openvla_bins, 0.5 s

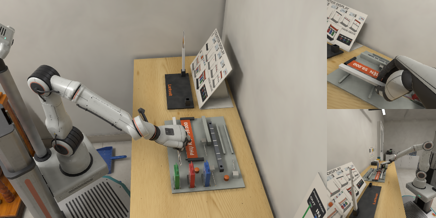R 66 162 1454, 18 50 85, 98 -20 -8, 10, tips 21 51 176, 34 83 178, 8 82 177, -14 58 81, -31 59 74. Base. Camera 1168, -3 -73 -68

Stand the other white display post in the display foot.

132 70 109 87 104 119 0 128 128 128 128 128 128 128 128 128 128 129 127 128 129 127 128 128 128
